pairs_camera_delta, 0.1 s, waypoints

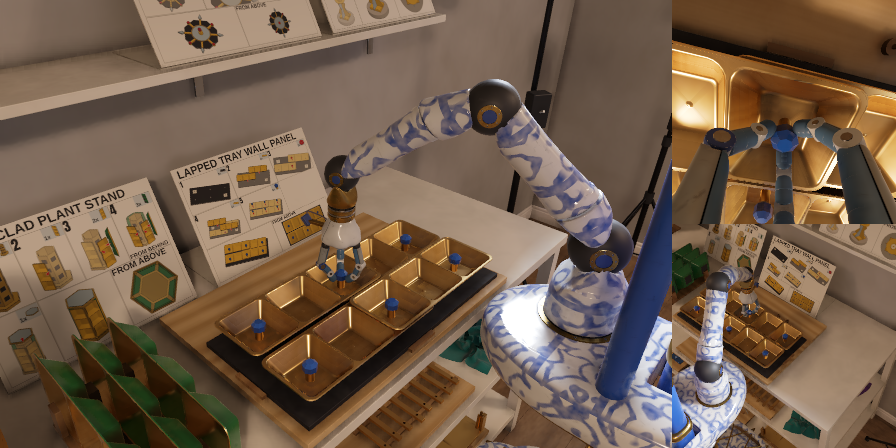R 10 113 1256, -1 87 50, 87 -24 43, 24, tips 0 -18 147, 17 10 146, -19 11 146. Base. Camera 810, 1 -87 -50

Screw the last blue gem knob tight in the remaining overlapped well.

position x=+1 y=+1 z=+3 rotation rx=-0.3 ry=+35.6 rz=+20.4 grip=-14 thumb thumb_x=-1 thumb_y=+14 thumb_z=-6 index index_x=-17 index_y=-8 index_z=-8 middle middle_x=+18 middle_y=-11 middle_z=-9 | base forward=+0 left=+0 turn_left=+0.0
